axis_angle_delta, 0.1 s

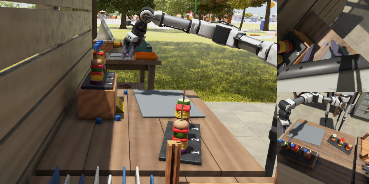R 707 -589 204, 29 -37 -88, -78 -62 1, 53. Base. Camera 1153 775 403, -34 -90 -26, -94 34 3

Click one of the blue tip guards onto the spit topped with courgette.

position: -0.1 -0.1 -4.3; rotation: 0.92 -0.39 0.04 0.5; gripper: 4.0
base: 0.0 0.0 0.0
